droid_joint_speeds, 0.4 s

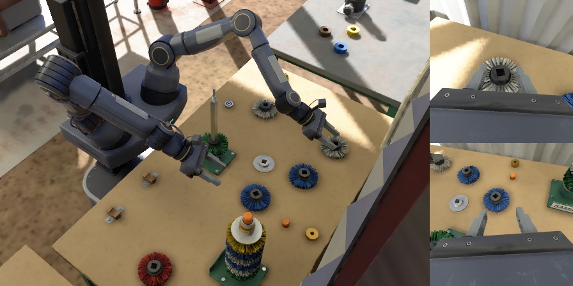R joints 4 20 12 118 -145 6 -62, 549 -128 858, 73 31 -60, 39 -92 0, 55. L joints 17 56 24 74 59 -33 94, 761 285 771, 81 21 -54, 25 -97 0, 55. Torso joints 346. Base. Camera 971 -731 1894, -37 52 -77, 81 59 0

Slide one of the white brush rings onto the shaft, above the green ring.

[0.00, 0.00, 0.00, 0.00, 0.00, 0.00, 0.00, 0.50, 0.00, 0.07, -0.01, -0.06, -0.04, 0.02, 0.02, 0.77, 0.000, 0.000, 0.000, 0.000]
